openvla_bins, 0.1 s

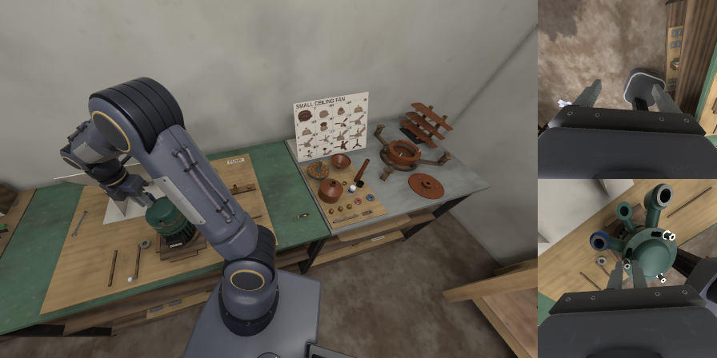R -400 78 644, 17 64 75, 97 3 -25, 16. L -545 569 146, 0 61 79, -3 -79 61, 92. Base. Head -76 52. Camera 792, 0 -62 -78

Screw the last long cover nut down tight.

128 128 128 122 102 98 37 128 128 128 128 128 128 214 128 128 128 128 128
